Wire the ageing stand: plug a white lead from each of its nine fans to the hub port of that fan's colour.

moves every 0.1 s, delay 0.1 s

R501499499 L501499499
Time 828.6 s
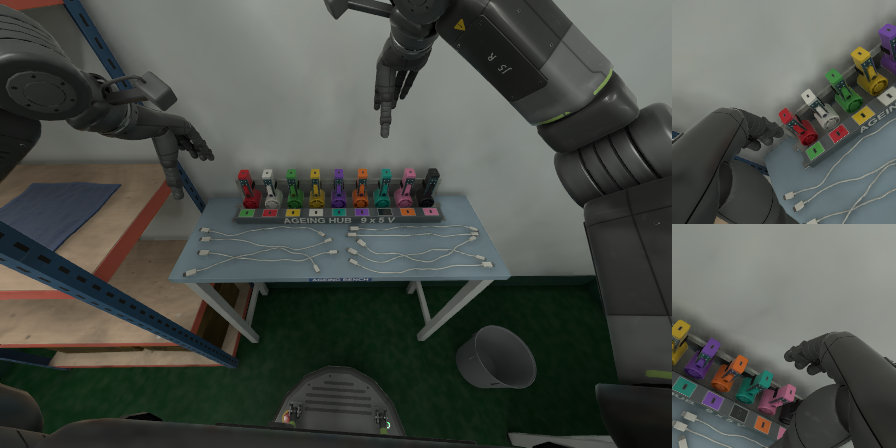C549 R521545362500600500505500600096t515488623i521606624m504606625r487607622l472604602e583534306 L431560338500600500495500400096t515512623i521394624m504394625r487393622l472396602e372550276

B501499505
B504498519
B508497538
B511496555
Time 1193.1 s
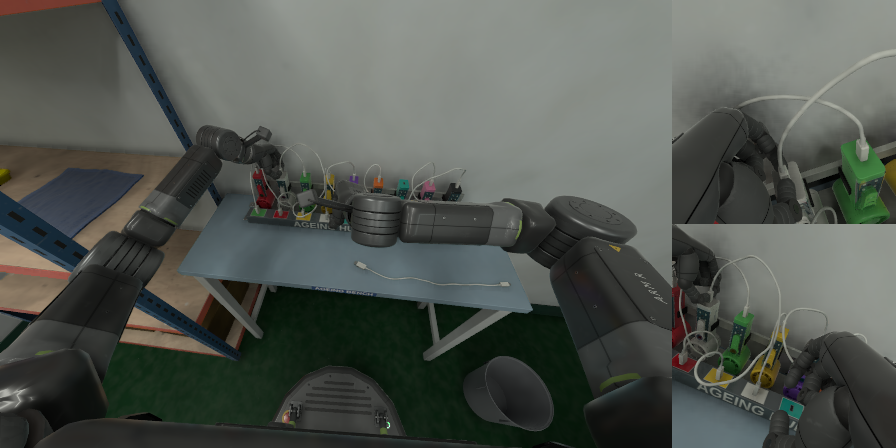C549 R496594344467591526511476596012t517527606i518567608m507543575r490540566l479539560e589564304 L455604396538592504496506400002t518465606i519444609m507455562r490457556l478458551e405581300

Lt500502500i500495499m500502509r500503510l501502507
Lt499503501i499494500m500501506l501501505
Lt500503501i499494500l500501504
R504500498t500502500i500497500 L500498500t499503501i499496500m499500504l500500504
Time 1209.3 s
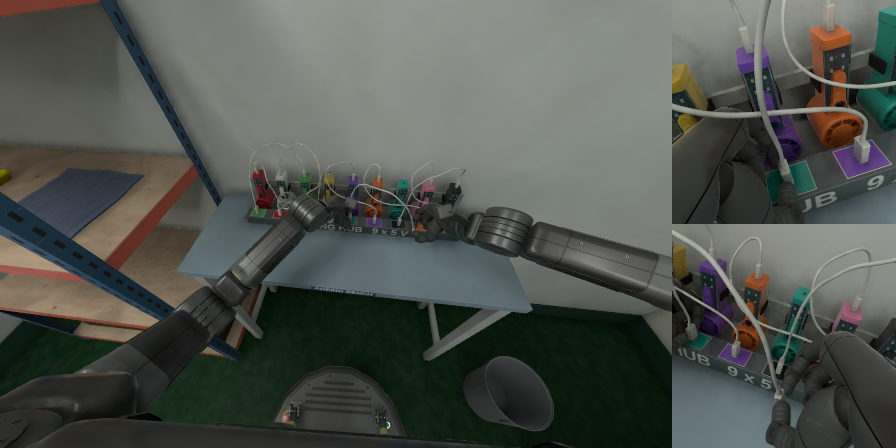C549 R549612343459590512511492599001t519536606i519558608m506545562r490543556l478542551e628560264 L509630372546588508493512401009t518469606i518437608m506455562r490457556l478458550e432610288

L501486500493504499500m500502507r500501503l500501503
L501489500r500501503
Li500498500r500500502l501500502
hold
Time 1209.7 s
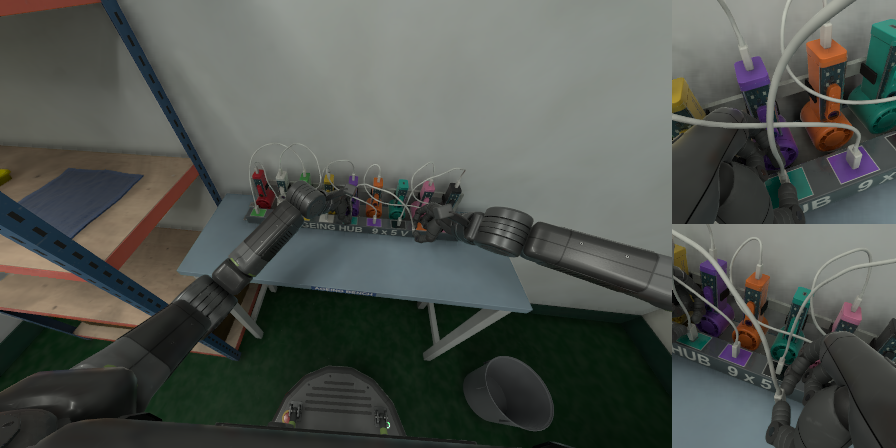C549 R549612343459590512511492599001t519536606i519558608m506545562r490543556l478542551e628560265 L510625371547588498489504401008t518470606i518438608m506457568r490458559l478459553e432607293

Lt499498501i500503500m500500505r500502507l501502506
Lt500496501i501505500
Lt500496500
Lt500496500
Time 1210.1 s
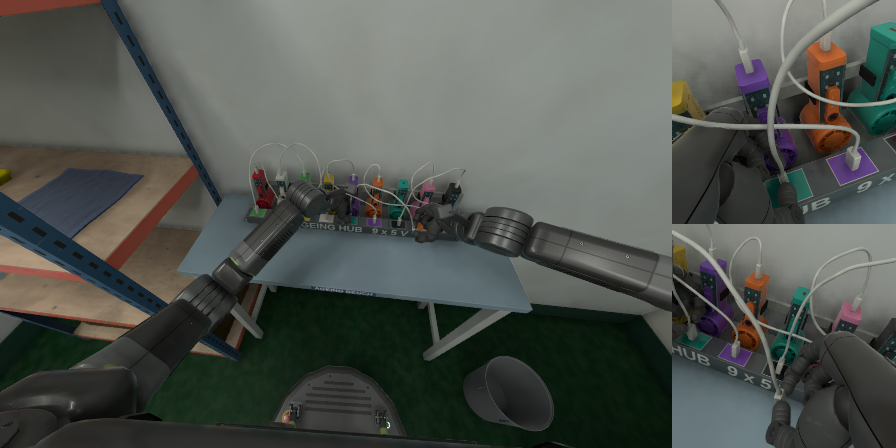C549 R549612343459590512511492599001t519536606i519558608m506545562r490543556l478542551e628560264 L510625371547588498489504401006t517469607i518439608m506457573r490460565l479461558e432607293

Lt500497500i500501500
hold
Lt500500499i500503499
Lt500501500i499500500
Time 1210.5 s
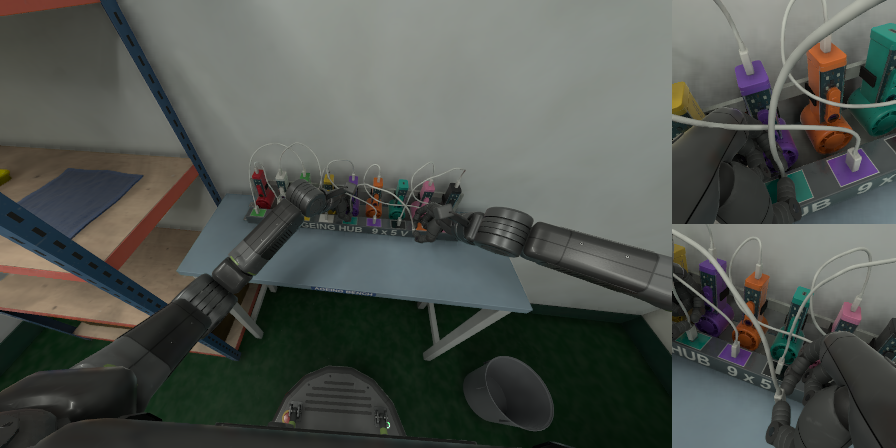C549 R549612343459590512511492599001t519536606i519558608m506545562r490543556l478542551e628560264 L510625372547588498488504401000t518464606i519443608m506457574r490460566l479461560e432607293

Lt500500499i500502499
L499501500t500499500i500499500
L500504501
L500506501
L500509500
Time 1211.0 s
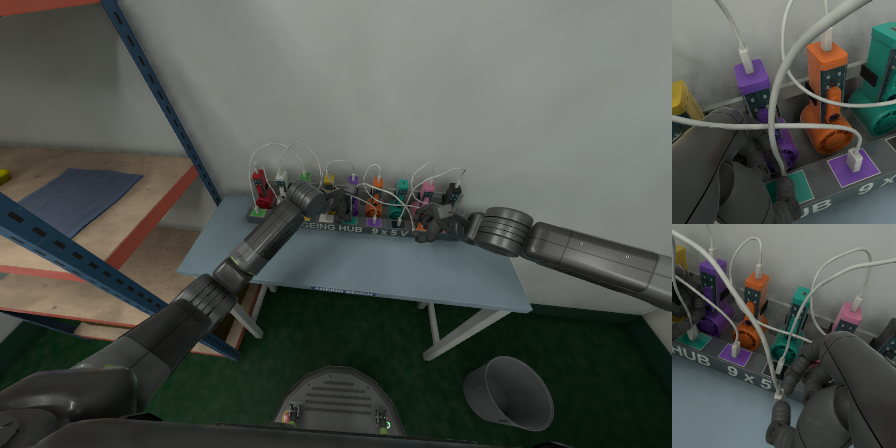C549 R549612343459590512511492599001t519536606i519558608m506545562r490543556l478542551e628560265 L510625372547588498488504401000t518463605i519443607m506457574r490460566l479461560e432607293

L499512499t499500502
L499514499i499499501
L499514499t499501502i500500501
L499513499t499500500i500503499m500500498r500499498l500499498
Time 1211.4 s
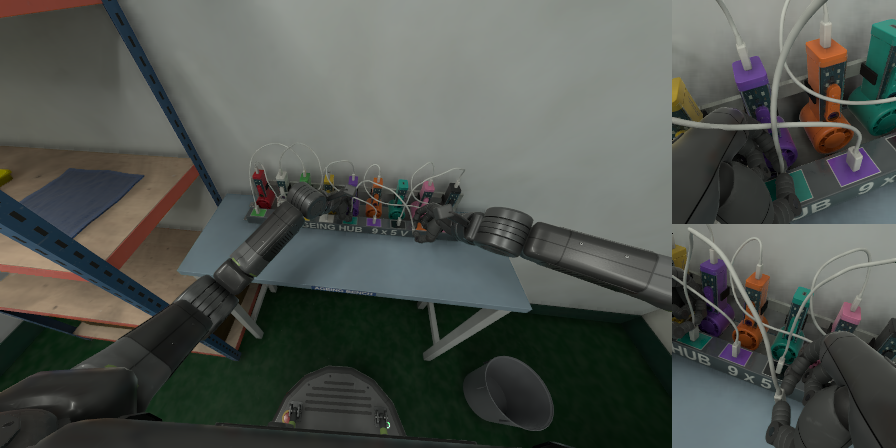C549 R549612344459590512511492599001t519536606i519558608m506545562r490543556l478542551e628560265 L510627373548588499488505401000t519461604i519443607m506457574r490460566l479461560e433607293

Lt499498500i501504499m500500497r500500497l501500497
L499510499r500500498l501500498
L499503499t499500501i500501500m500500499
L499496499499500501500t498503502i499497501m500500502r500500501l500500502
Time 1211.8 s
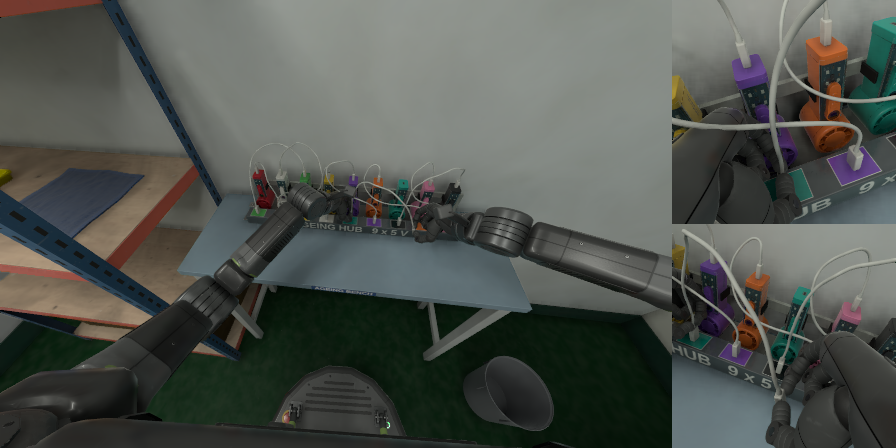C549 R549612344459590512511492599001t519536606i519558608m506545562r490543556l478542551e628560265 L510627373548588499488505401000t520462604i519444606m506457571r490460564l479461557e433607293

L497493499503499504500t498508504i498493502r500500502
L493491499509499507500i499493502m500500502
L491491498512499508500t500505501i499492502m500500502l500500501
L491491498512499509500i499494501r500500501
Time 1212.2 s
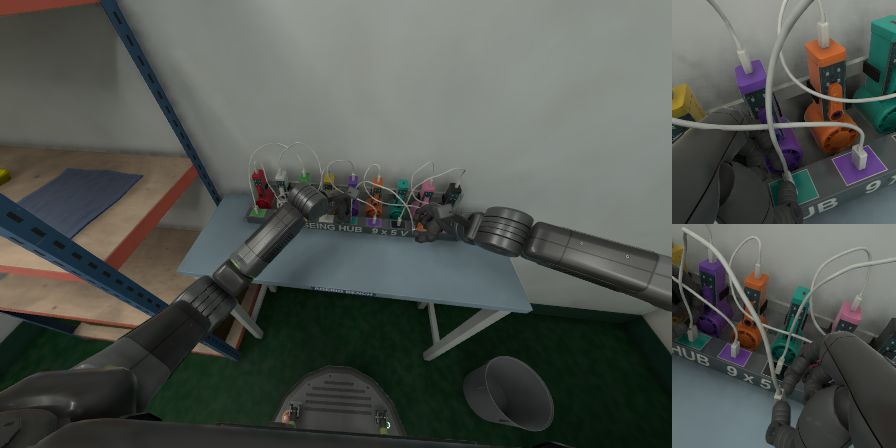C549 R549612343459590512511492599001t519536606i519558608m506545562r490543556l478542551e628560264 L508625372541591505489511401006t518469607i518439608m507457573r490460565l479461559e432607292

L492493498512498509500t500500499i500498500
L493493498511498509500i500501500
L495496498507499506500
hold
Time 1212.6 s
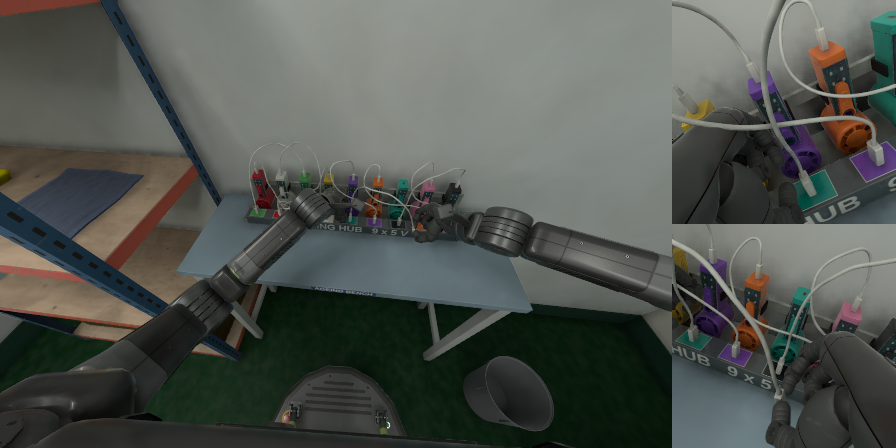C549 R549612343459590512511492599001t519536606i519558608m506545562r490543556l478542551e628560264 L505623372530593521489525404008t518469606i518436608m507457575r490460566l479461559e430608290

L498499499501500500500
hold
hold
hold
R493478501502501498500 L496493479t500504500i500497499e490503494
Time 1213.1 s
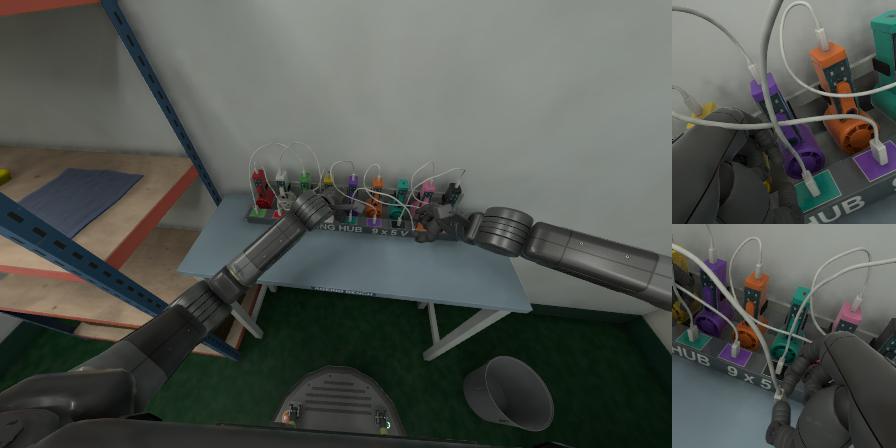C549 R549612343459590512511492599001t519536606i519558608m506545562r490543556l478542551e628560264 L505622372529593522489526404008t518469606i518436608m507457575r490460566l479461559e430609290

R487457504503501496500 L492486459e482507486
R483444509504500496500i501492495 L487477449500500499500e478507484
R484449514503500496500i500493495 L484470454499501497500
R487457523503501496500 L482463462498501496500
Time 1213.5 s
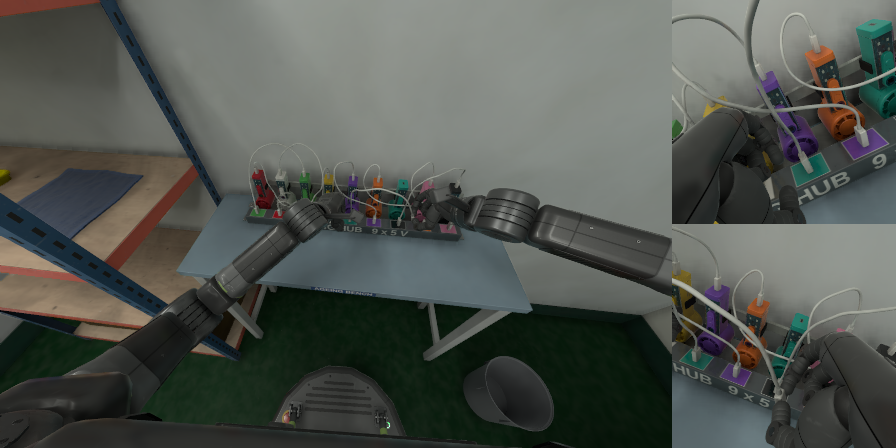C549 R546599345462591516512488599001t519536606i520558608m506545562r490543556l478542551e626556269 L503618360529593522489526404013t518473606i518434607m507457575r490460566l479461559e424611286

R490466530503501496500 L481458468498502495500
R494477539502500496500 L479452474498502494500
R496485544502500497500e481492526 L478452480498502493500
R499494546502500498500i501492496 L485467488
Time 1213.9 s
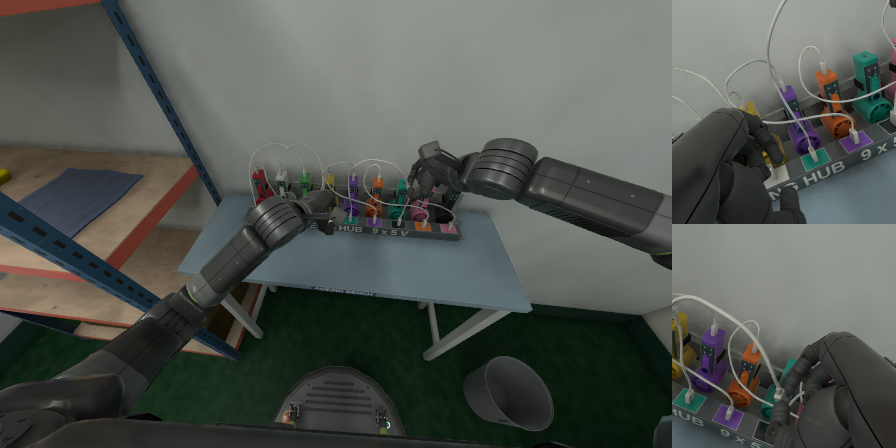C549 R542585357468593519512484598001t519535606i518558608m506545562r490543556l478542551e620551279 L496602346536591520489526404013t518473606i518433607m507457575r490460566l479461559e417609284

R502502544t501511494i502490494 L493485494499501498500
R505510538501501499500t501513493i502489493
R507516533t502514492i503487492
R508520524501500501500t502516491i503485491
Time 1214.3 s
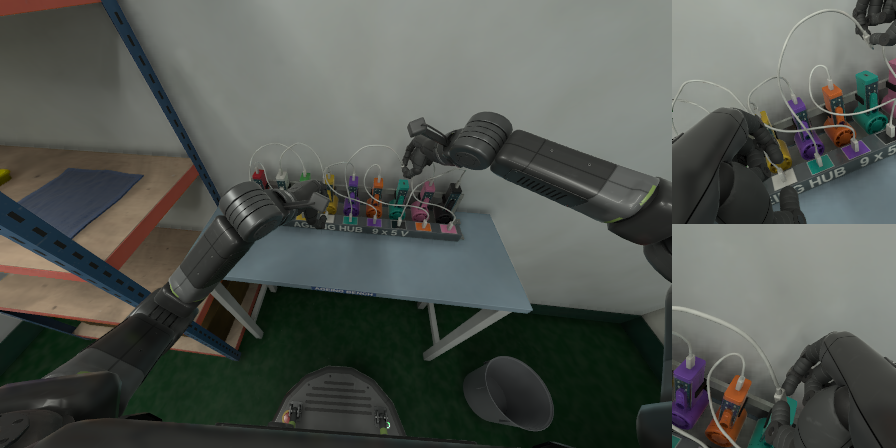C549 R543585375470593520511483598001t519536606i518558608m506545562r490543556l478542551e613551288 L492593343540590518489524404013t518473606i518433607m507457575r490460566l479461559e415607285

R509521517501500502500t502518489i504484490
R509521510502500504500
R508520505502501507500t500515492i503486492e504510495 L500499499
R509517502501500510500t500510495i502490495r500501499l500501499e507509492
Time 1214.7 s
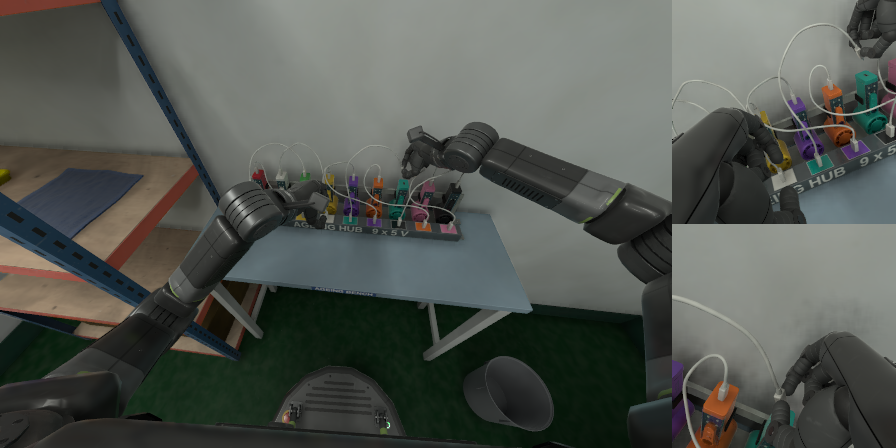C549 R546593383467592521512482598001t519536606i518558608m506545562r490543556l478542551e611556289 L492593343540590518489524404013t518473606i518433607m507457575r490460566l479461559e415607285

R508512501501500511500t500509496i502491496r500500499
R506507500501500508500t500509495
Rt500510495i502490495
hold
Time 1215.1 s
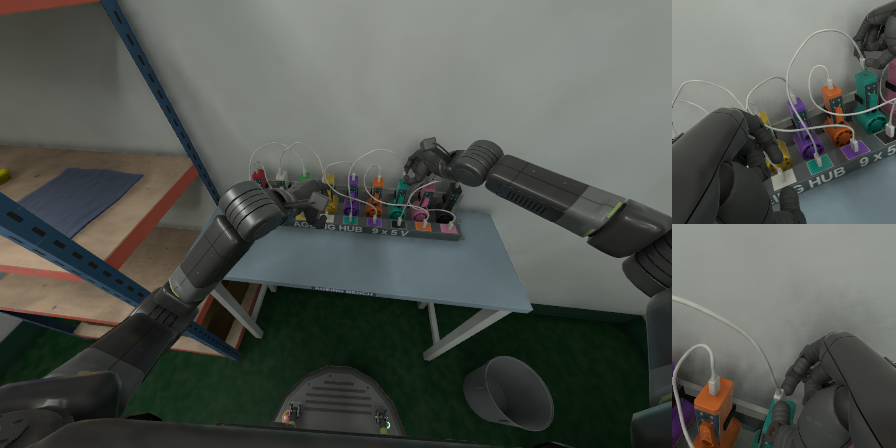C549 R549599384456587522514482597001t519536607i519557608m506545562r490543555l478542550e614559286 L492593343540590518489524404013t518473606i518433607m507457575r490460566l479461559e415607286

Rt500509495i501491495l501499501
Rr500500501
hold
hold
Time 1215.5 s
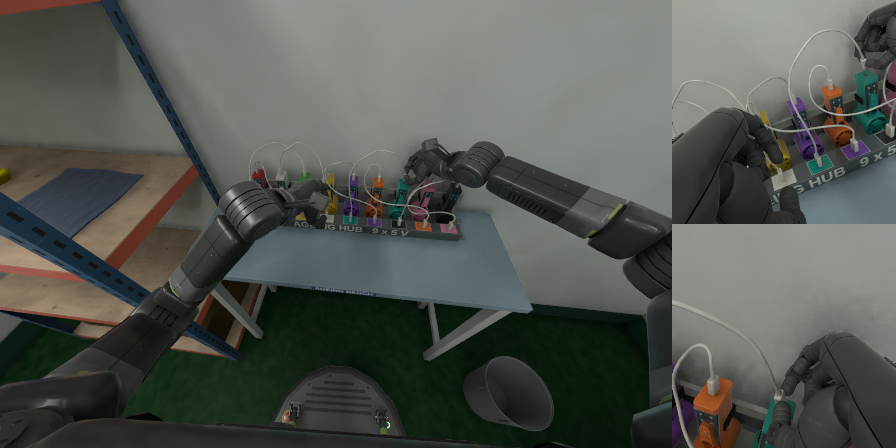C549 R549599384455587522514482597001t518536607i519558609m506545562r490543555l478542551e614559286 L492593343540590518489524404013t518473606i518433607m507457575r490460566l479461559e415607286

hold
hold
R499503500502496502500
R500507502503493503500
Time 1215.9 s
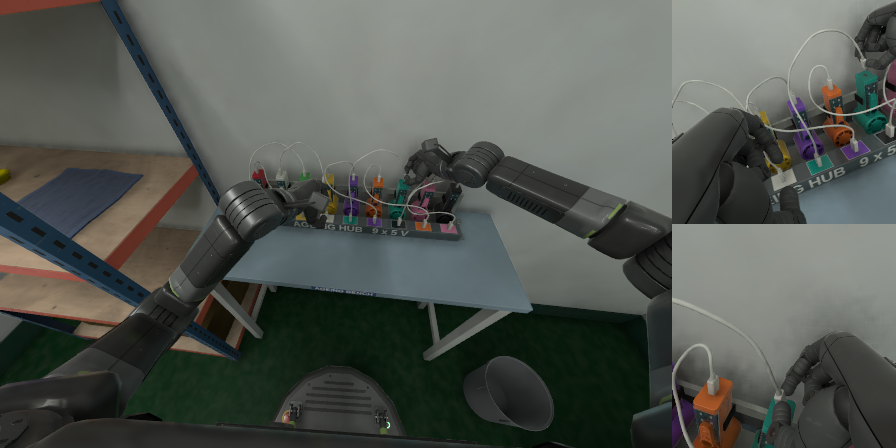C549 R549599384455587522514482597001t518536607i518558609m506545562r490543556l478542551e614559286 L492593343540590518489524404013t518473606i518433607m507457575r490460566l479461559e415607286

R501508502t501510494i502490494
R500505500501498501500t501512493i502488493
R498502498t501514492i503487492
R498501496500500501500t501516491i503485491
